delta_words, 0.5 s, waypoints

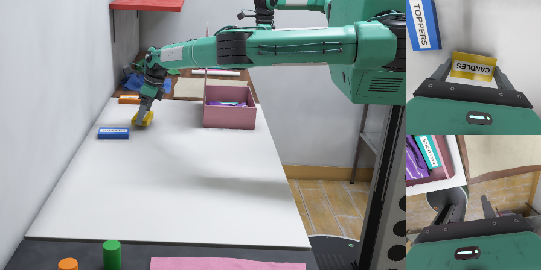R 244 379 1793, 0 100 0, 2 0 100, 36. L -180 536 1467, -27 96 3, 12 0 99, 94. Base. Camera 570, 2 38 93, 100 -4 0

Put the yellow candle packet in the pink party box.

R right 0 L right 14 up 55 near 57 tipaway 0 close 3 B500500500
